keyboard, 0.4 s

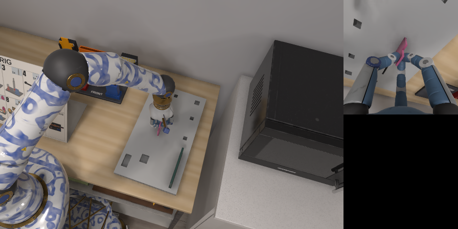R 29 939 492, 0 100 0, -95 0 31, 2, tips 0 -10 147, 6 5 146, -7 5 146. Base. Camera 1018, 7 87 49, 100 -8 0

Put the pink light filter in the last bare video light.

> r19 x2
